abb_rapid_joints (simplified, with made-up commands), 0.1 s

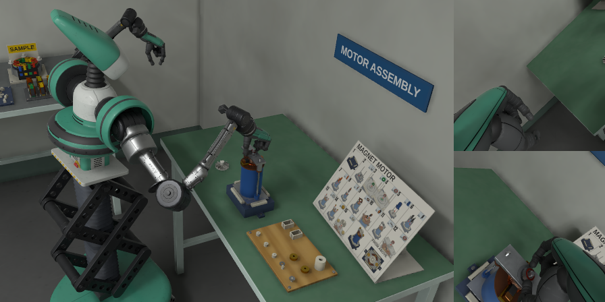R joints -3 60 46 116 71 -96 4, 392 -476 218, -2 2 -100, 100 0 -2, 12, tips 17 28 106, 17 65 107, 6 45 63, -10 43 56, -22 42 51. L joints 84 58 -35 123 -94 101 -146, 410 183 338, -1 0 -100, -91 42 1, 8, tips 15 -31 124, 15 -63 126, 7 -44 74, -10 -40 66, -22 -39 59. Torso joints 260. Base. Camera -631 -1512 1161, 55 64 -54, 77 -64 3
T_ROB_R: MoveAbsJ [-3.1,60.0,46.5,115.9,71.1,-96.2,3.7], v10, fine, tool0;
T_ROB_R: g_MoveTo 12.2;
T_ROB_R: Set_thumb [17.2,28.1,106.2];
T_ROB_R: Set_index [17.5,65.4,107.4];
T_ROB_R: Set_middle [6.1,45.1,62.5];
T_ROB_R: Set_ring [-9.9,43.2,55.9];
T_ROB_R: Set_little [-22.0,41.6,50.7];
T_ROB_L: MoveAbsJ [83.7,58.1,-35.5,123.1,-94.0,100.9,-146.4], v10, fine, tool0;
T_ROB_L: g_MoveTo 7.6;
T_ROB_L: Set_thumb [15.4,-31.0,124.1];
T_ROB_L: Set_index [15.3,-63.3,125.5];
T_ROB_L: Set_middle [6.7,-43.9,74.3];
T_ROB_L: Set_ring [-9.7,-40.4,66.2];
T_ROB_L: Set_little [-21.6,-39.2,59.3];
Set_torso [260.1];
Set_base [0.0,0.0,0.0];

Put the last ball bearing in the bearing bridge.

T_ROB_R: MoveAbsJ [-2.7,60.7,47.0,116.2,71.2,-96.6,3.7], v60, fine, tool0;
T_ROB_R: g_MoveTo 12.1;
T_ROB_R: Set_thumb [16.8,27.9,106.1];
T_ROB_R: Set_index [16.9,65.6,107.3];
T_ROB_R: Set_middle [6.1,44.3,63.1];
T_ROB_R: Set_ring [-10.1,43.4,55.8];
T_ROB_R: Set_little [-21.7,41.6,50.6];
T_ROB_L: g_MoveTo 7.3;
T_ROB_L: Set_thumb [15.4,-31.3,124.2];
T_ROB_L: Set_index [14.8,-62.4,125.0];
T_ROB_L: Set_ring [-9.6,-40.3,66.1];
T_ROB_L: Set_little [-21.2,-38.9,58.7];
